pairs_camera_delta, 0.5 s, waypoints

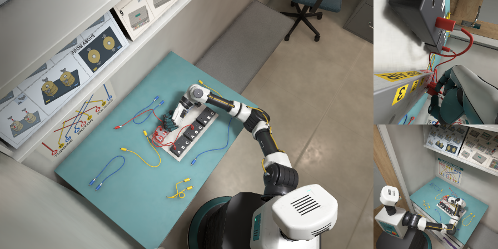R -118 -4 1316, -90 25 35, 12 92 -37, 2, tips 18 34 106, 18 57 108, 7 45 66, -10 41 59, -22 40 54. Base. Camera 1272, 5 -41 -91

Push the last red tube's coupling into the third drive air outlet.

position x=+2 y=-1 z=+3 rotation rx=+0.0 ry=+0.1 rz=+0.0 grip=-2 thumb thumb_x=+1 thumb_y=+7 thumb_z=-2 index index_x=+1 index_y=-6 index_z=-3 middle middle_x=+0 middle_y=-1 middle_z=+1 ring ring_x=+0 ring_y=+0 ring_z=+0 little little_x=+1 little_y=+1 little_z=-1 | base forward=+0 left=+0 turn_left=+0.0
